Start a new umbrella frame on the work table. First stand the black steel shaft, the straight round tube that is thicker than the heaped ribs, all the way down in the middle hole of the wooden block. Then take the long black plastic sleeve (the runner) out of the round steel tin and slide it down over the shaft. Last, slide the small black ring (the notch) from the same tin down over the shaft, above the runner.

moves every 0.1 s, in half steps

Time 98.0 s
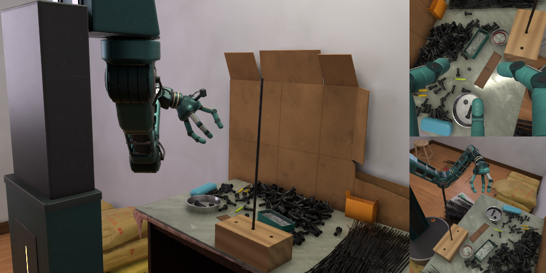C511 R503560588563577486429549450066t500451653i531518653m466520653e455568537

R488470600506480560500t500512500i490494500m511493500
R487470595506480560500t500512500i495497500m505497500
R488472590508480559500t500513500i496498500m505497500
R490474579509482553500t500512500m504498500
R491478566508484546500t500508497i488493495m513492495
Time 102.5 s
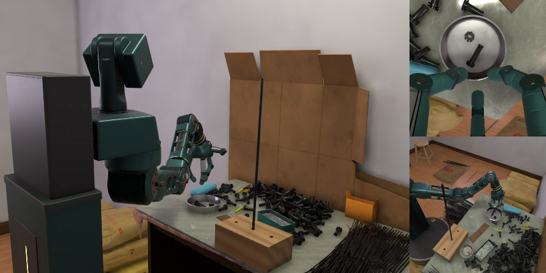C511 R496615620500600500426500433032t500475652i521512653m479512652e472596555

R500542500e500542500
R500540500e500540500
R500536500e501536502
R500528500e500532503
R500520500e500524503
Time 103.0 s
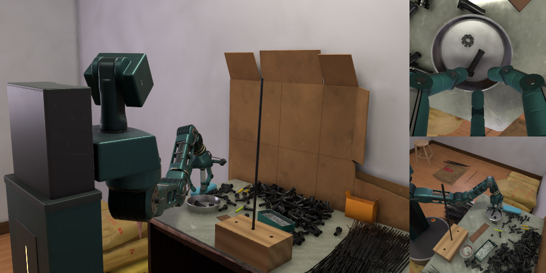C511 R496624620500600500426500433032t500475652i521512653m479512652e472606556

R500512500
hold
hold
R502516499
R502532499
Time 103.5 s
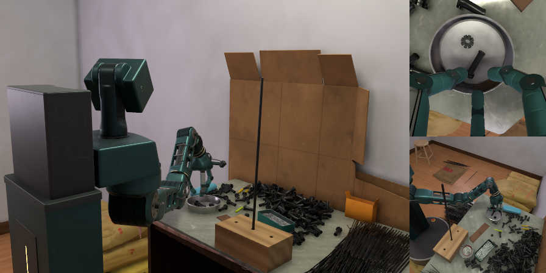C511 R496627620500600500426500433032t500475652i521512653m479512652e472608556

R502546499
R500548500
R499544498
R499532498
R500524500
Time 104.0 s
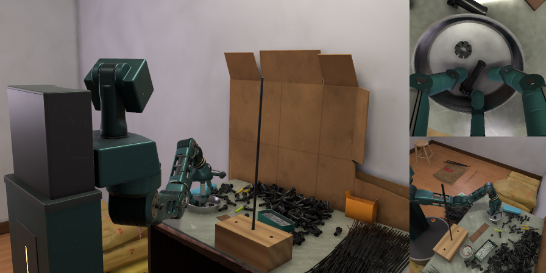C511 R496637619500600500426500433032t500475652i521512653m479512652e472615553

R500518500
R500512500
hold
Rt500502500i498499500m502499500
Rt500508500i493496500m507496500
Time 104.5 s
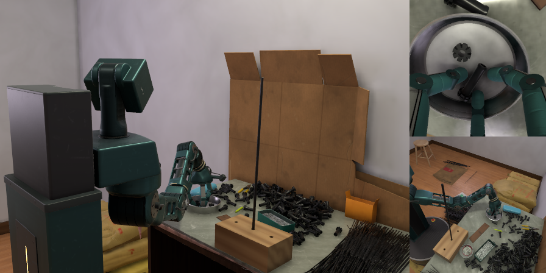C511 R496640619500600500426500433031t500476652i521512652m479512652e471617553

Rt500504500i498499500m503499500
Rt500508497i488493495m511493495
Rt500520490i474485484m525486484
Rt500530481i464479470m535480471
Rt500531480i469482472m531482473
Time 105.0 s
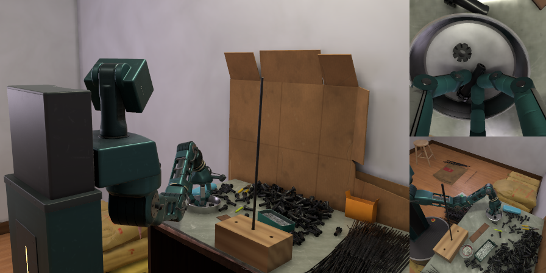C511 R496640619500600500426500433005t500481652i506503647m494504646e471617553

Ri473484475m526485476
hold
hold
R500492500
R500478500
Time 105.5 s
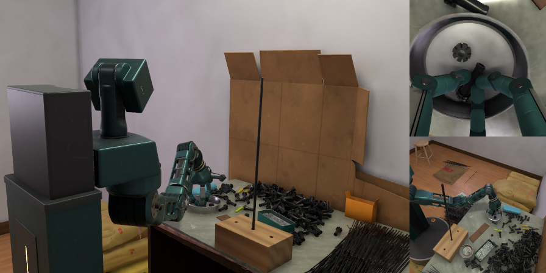C511 R496639619500600500426500433005t500481652i505503647m494503646e471617553

R500460500
R500450500
R500452500
R500460500
R500476500
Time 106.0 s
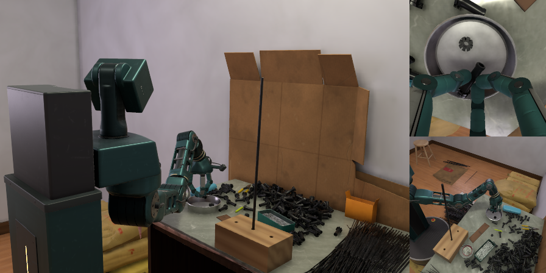C511 R496629620500600500426500433004t500481652i505503647m494503647e472609555

hold
hold
hold
R505484494502506496500
R509464486506514491500
R514438475511524485500
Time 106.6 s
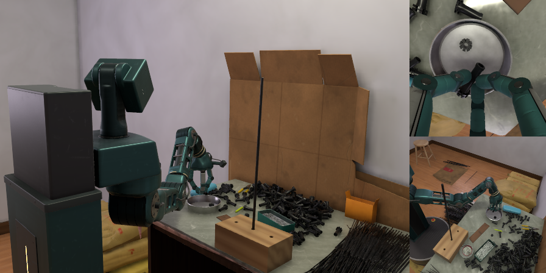C511 R497624618503600502423504437004t500481652i505503647m494503647e471608556

R517422466514532482500
R521406460518538480500
R522398455519540479500
R523394449521542478500
R523394446521542478500
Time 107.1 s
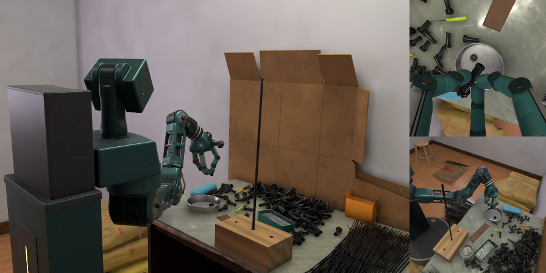C511 R503600608523596515409527467004t500481652i505503647m494503647e468604557

R522392445522542479500
R521392443525542480500
R521392440526542481500
R522394438526542481500
R520394436526542481500
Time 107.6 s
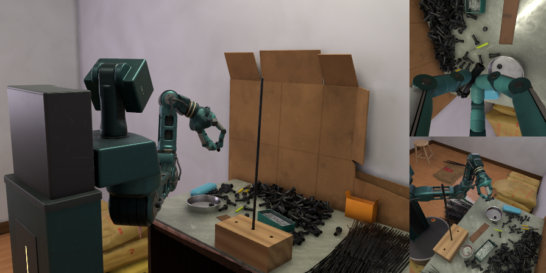C511 R510572593546586523411545510004t500481652i505503647m494503647e465592560

R519394434526542481500
R519394434526542481500
R521396433526540481500
R521396430528540480500
R520396429529540482500
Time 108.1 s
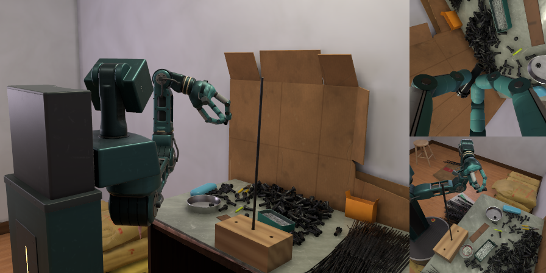C511 R516544576567571522431550552004t500481652i505503647m494503647e463577560

R519398427528540480500
R521400426529540479500
R523402426528538477500
R523404426528538477500
R526408427530538476500
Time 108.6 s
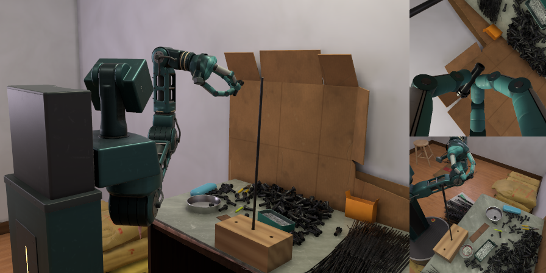C511 R522517556585552511464541583004t500481652i505503647m494503647e465560556

R531412426530536476500
R540422425527534476500
R547436429525534477500
R556466448519526482500
R557494466513516488500
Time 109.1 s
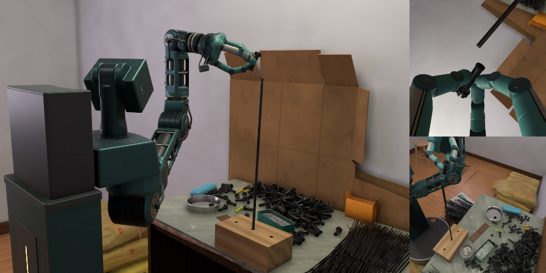C511 R533499538594534494497524597004t500481652i505503647m494503647e476549550

R548514485
R535518494
R517512500
hold
R500502500
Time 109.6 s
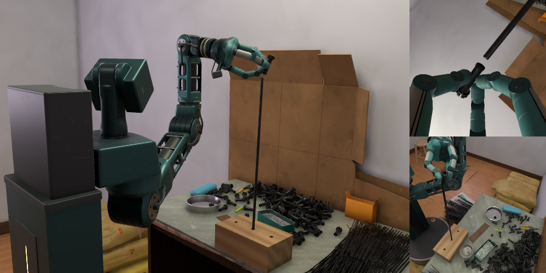C511 R541501536595532493501521598004t500481652i505503647m494503647e483552549

hold
hold
R500504500498500501500
R500508500
R500510500498500504500
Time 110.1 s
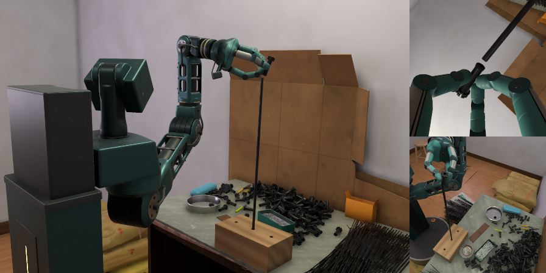C511 R541502536594532492501522598004t500481652i505503647m494503647e483553550

R501508502
R500506500
R496504498
hold
R493500497
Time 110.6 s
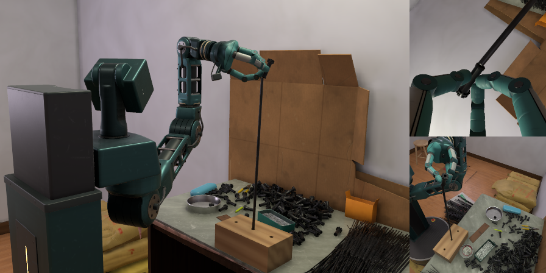C511 R540504536594533492500522597004t500481652i505503647m494503647e483554550

R495500496
R495500496
R496500498500500497500
R494500499503500493500
R494500499505500486500
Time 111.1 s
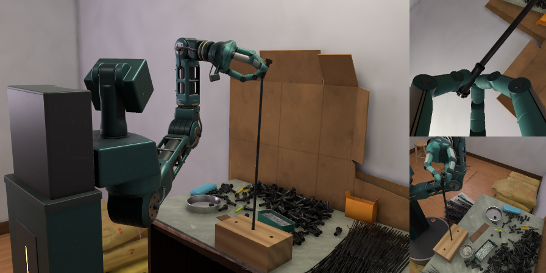C511 R539504535595531493501522598004t500481652i505503647m494503647e482555551

R496502498507500485500
R496502498505500486500
R496502498505500486500
R496500498507500485500
R496502498507500485500
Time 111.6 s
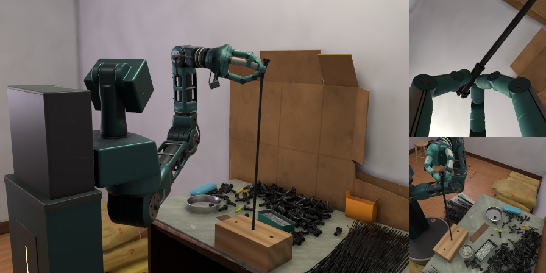C511 R538504535598519494503516599004t500481652i505503647m494503647e481562553

R496502498505500486500
R496504498505500486500
R496502498504500485500
R496502498505500486500
R496502498507500485500
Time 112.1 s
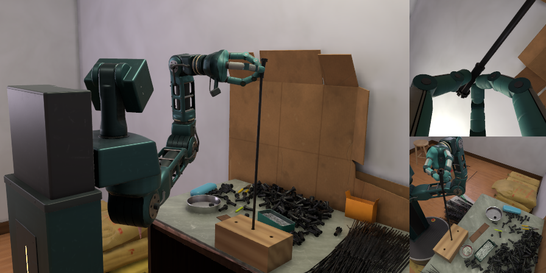C511 R537504534600507495504511599004t500481652i505503647m494503647e480568555

R496504498507500485500
R496504498505500486500
R496504498505500486500
R496504498505500486500
R498508501
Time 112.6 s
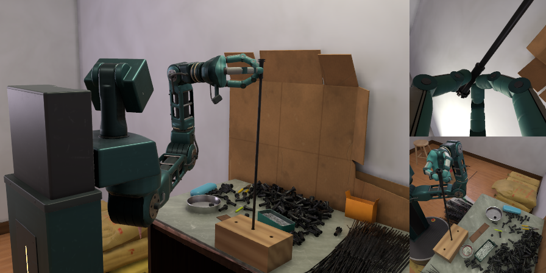C511 R536505533600494496505505600004t500481652i505503647m494503647e480575556

R500508500
R500506500
hold
hold
R500510500
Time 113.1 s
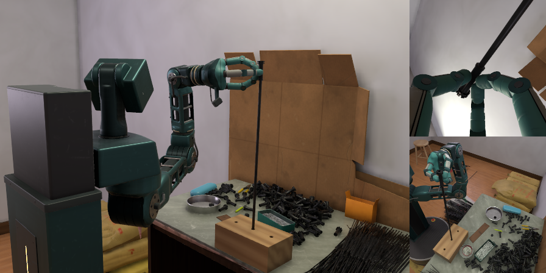C511 R536506534600493495505504600004t500481652i505503647m494503647e480577557

R502522499
R502530499
R500536500
R499552498
R498570497502500499500
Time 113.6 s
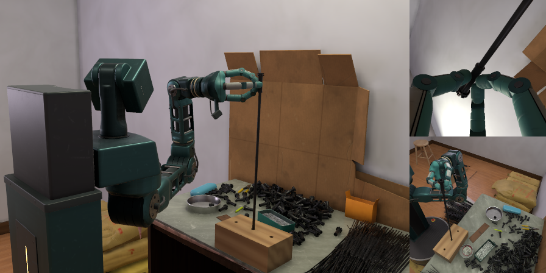C511 R536517533600493496505504600004t500481652i505503647m494503647e480585557

R498586494
R496598491503500500500
R495606486504500499500
R494610485
R495610486504500499500
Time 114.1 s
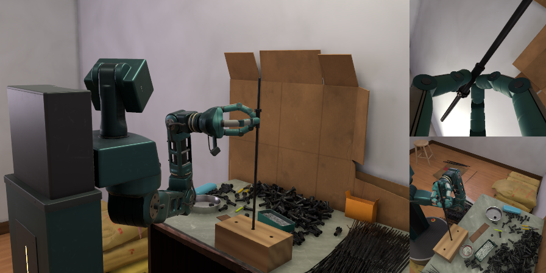C511 R534543530600492496504502600004t500481652i505503647m494503647e478611553

R495608489504500499500
R496608491504502499500
R497608492504502499500
R499608496
R502610499
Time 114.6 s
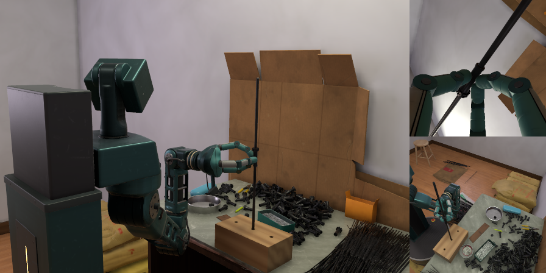C511 R534571528599490495504499600004t500481652i505503647m494503647e474639538

R502610503
R502608503
R502604503
R504598502
R502582503
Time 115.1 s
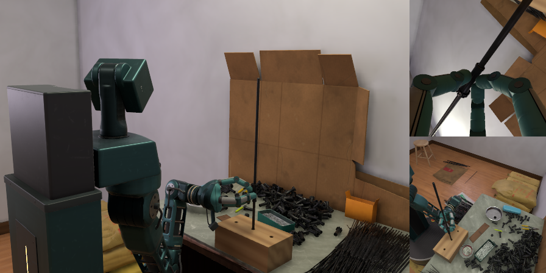C511 R534598529599490495505498600004t500481652i505503647m494503647e468658517

R501566502
R501548502
R501534502t500525486i479488482m520488483
R501518502t500509496i492496495m508496495
Rt500499500i501500500m499500500
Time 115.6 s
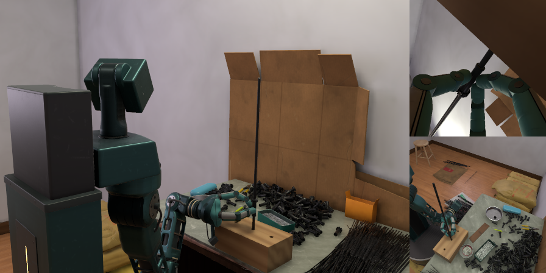C511 R534608529599491495505498600005t500481652i506503648m494504647e465663508

Rt500499500
R500500500t500498500i501501500m499501500
Rt500497500i501501500m498501500
Rt500494500i507504501m493504501
Rt500493500i513507502m488507503
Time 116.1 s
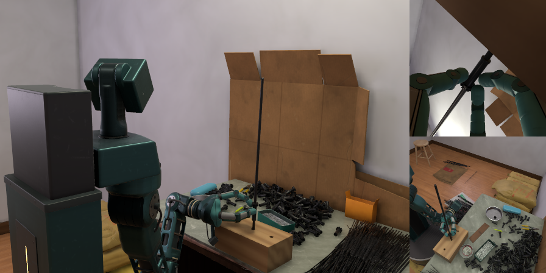C511 R534608529599491495505498600017t500475652i511506649m489506648e465663508

Rt500495501i513508503m487507504
Ri510506503m490506504
hold
Ri503502501m497502501
Rm498501500
hold
Ri501501500
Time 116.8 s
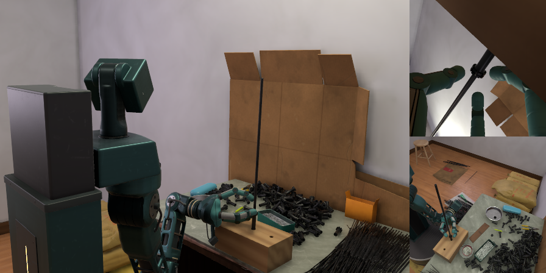C511 R534608529599491495505498600039t500471653i524514652m476514652e465663508

R497500500
R481498501
R461492504
R437480506
R422468512496498501500t500503499i498499500m502499500
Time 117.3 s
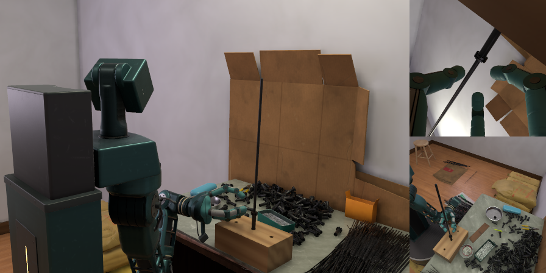C511 R525605530599491495504499600040t500471653i524514652m476514652e462662510

R419466538483492510500t500505499i496498499m504498499
R425470567468484518500t500512496i487492495m513492495
R440480588459478522500t500502499i498499499m502499499
R454490594455476523500t500497501i502501501m497501501
R468496597452476522500i506503503m494503503
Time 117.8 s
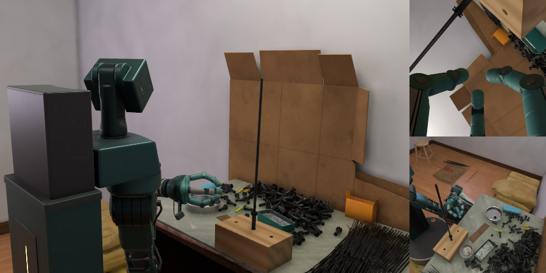C511 R508601550599509512486529595030t500476652i520511651m480512651e452656522

R474500597452476522500
R478504597453476524500
R478504597453474524500
R480506596455474523500
R483506596455474523500
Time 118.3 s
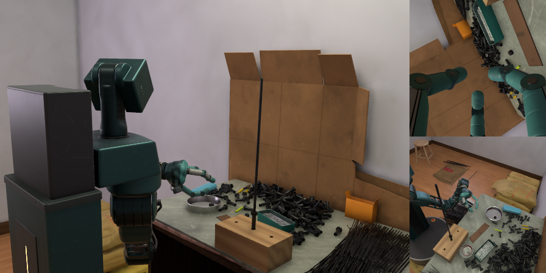C511 R502602575590536522459560569034t500475652i522513652m478513652e448646534

R486508594454472521500
R486508594452472522500
R488512593455472523500
R489514591455472523500
R493520589455470523500
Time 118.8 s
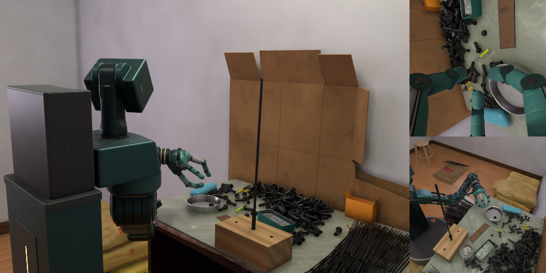C511 R498606600575562520434570527034t500475652i522513652m478513652e447632546

R495526585455470523500
R499540584456470522500
R507554579461470521500
R516570560470478517500
R522574538483486510500
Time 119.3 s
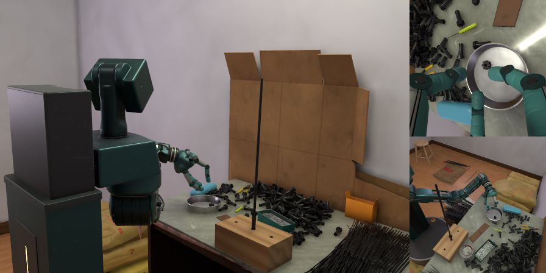C511 R499620618560579511422561488034t500475652i522513652m478513652e451619553

R522566516
R516546506
R510524500
hold
hold
hold
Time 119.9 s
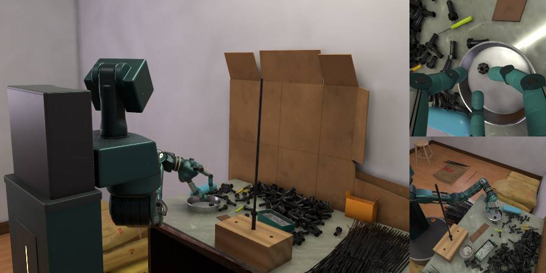C511 R502628619559580511421560486034t500475652i522513652m478513652e454622552

R507516500502500496500
R517530503501500492500
R524538502501500492500
R527534503
R524530502
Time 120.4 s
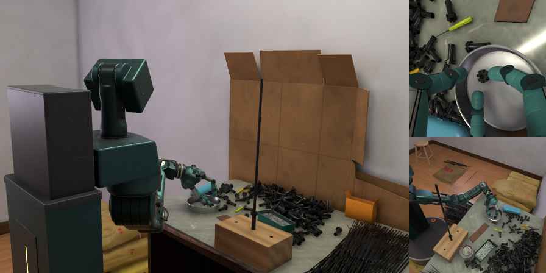C511 R506634620563577512424564486034t500475652i522513652m478513652e456626550

R517520503
R511514502
R508512501499500498500
R506506501
R503502500
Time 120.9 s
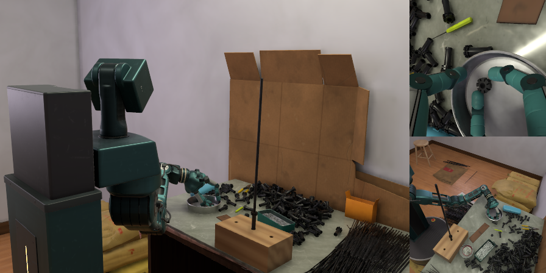C511 R509638621563576512425564486034t500475652i522513652m478512652e457627549

hold
Rt500504500i496498500m504498500
hold
Rt500504500i496498500m504498500
Rt500504500i496498500m504498500
Rt500504500i496498500m504498500
